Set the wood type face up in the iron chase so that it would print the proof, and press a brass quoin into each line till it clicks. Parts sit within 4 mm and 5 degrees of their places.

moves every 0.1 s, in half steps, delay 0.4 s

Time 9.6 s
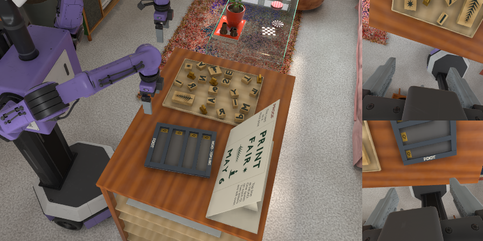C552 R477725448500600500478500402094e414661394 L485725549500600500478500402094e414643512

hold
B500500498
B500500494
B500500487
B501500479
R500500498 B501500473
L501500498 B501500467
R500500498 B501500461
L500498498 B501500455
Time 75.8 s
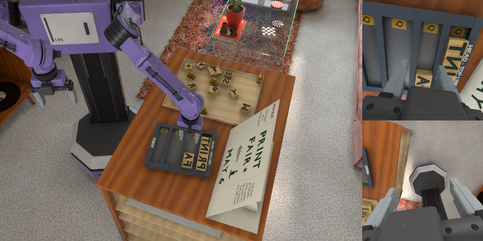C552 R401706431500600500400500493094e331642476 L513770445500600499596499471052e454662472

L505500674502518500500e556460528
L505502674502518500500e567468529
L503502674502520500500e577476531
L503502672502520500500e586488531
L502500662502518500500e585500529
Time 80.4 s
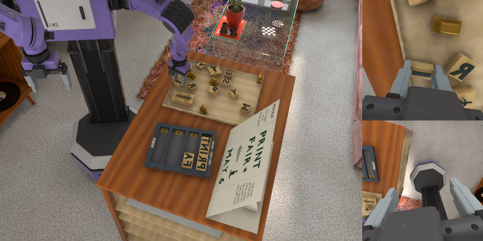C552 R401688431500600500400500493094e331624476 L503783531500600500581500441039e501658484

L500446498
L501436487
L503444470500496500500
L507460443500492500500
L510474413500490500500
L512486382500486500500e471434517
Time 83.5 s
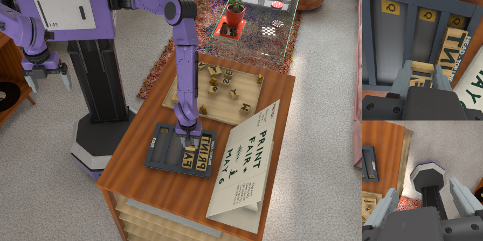C552 R401688431500600500400500493094e331624476 L514773432510599498597489480039e503654487

L500512498
L499524496
L497528497
L496524499
L496518501500500502500
L494514501501500506500
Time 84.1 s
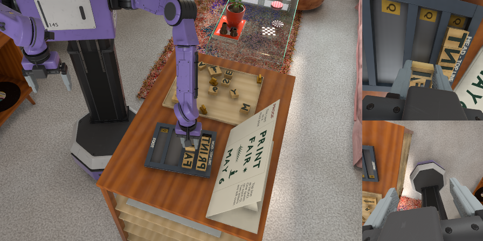C552 R401688431500600500400500493094e331624476 L514774432510599498597489480039e503656487

L497516497503500512500
L499518494505500519500
L501516494
L499510496500500510510
L499504496499500502507
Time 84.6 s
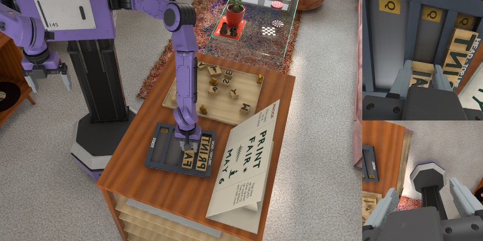C552 R401688431500600500400500493094e331624476 L514779431509600498598491480039e503661486

L500498500
L500478502
L501458506
L501446514500496500500
L501448531500492500506
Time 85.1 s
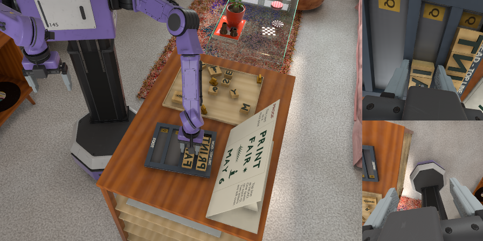C552 R401688431500600500400500493094e331624476 L514782430500600500598500480046e505665487

L501460555500486500500e519444537
L503474582500480500500e522442546
L505486612502472500500e524442556
L506494634502468501500e523442562
L505500647502464501500
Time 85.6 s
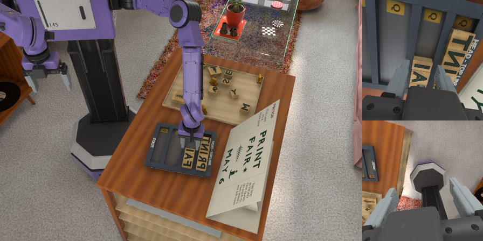C552 R401688431500600500400500493094e331624476 L514773434500600499599500483052e508656493

L506502651500464502500
L504502651502462500500
L504500653502462500500e493450539
L506500651502462500500e486454526
L508500652502462500500e487460522
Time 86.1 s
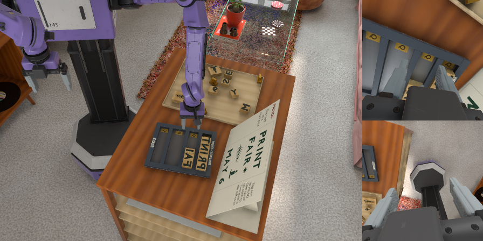C552 R401688431500600500400500493094e331624476 L516770460500600499600500505052e513643506

L508500650502462500500e489470515
L507500648502464500500e493478514
L505500639500466500500e500488516
L504500627500468500500e505494521
L506498599500474500500e510498522
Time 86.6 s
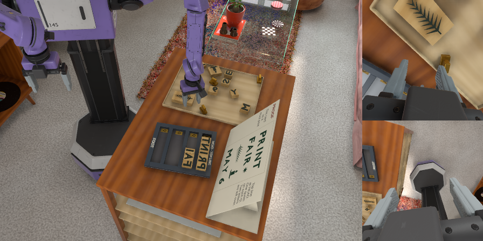C552 R401688431500600500400500493094e331624476 L517770493500600500594500533052e511633513

L503498573502482500500e509500520
L502500541e507502511
Le503502503
hold
hold
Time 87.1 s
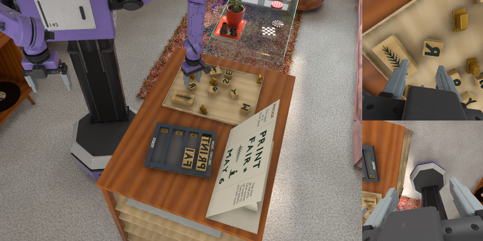C552 R401688431500600500400500493094e331624476 L518770521500600499584500555052e512632517

hold
hold
hold
L500528502
L500556502
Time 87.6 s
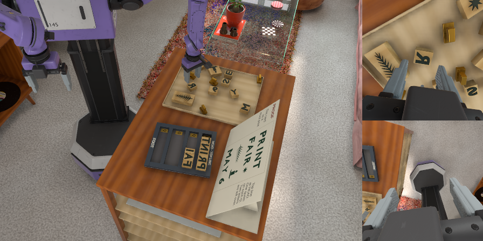C552 R401688431500600500400500493094e331624476 L519770524500600500582500557052e513632518

L500570502
L502562500
L500540500
L499520502
L498506500
L500502500500500500460
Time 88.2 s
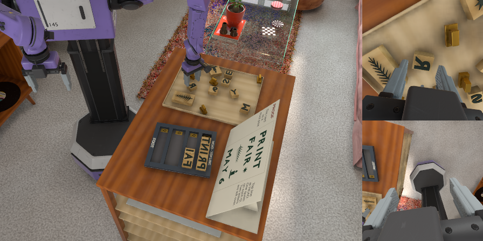C552 R401688431500600500400500493094e331624476 L519779524500600500582500557052e516643510

L500502500500500500460
L500502500500500500460
L500500500500500500490
L500496500500500500490
L500472500500500500490
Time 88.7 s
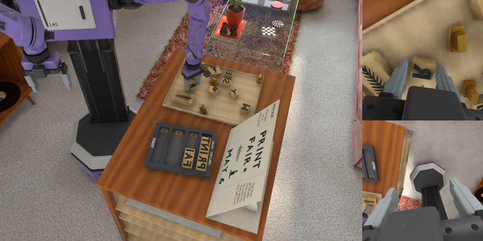C552 R401688431500600500400500493094e331624476 L519783525500600500582500557039e516646509

L500446498
L499436486500504500500
L497442470500508500500
L498458441500516500500
L497474412500522500500
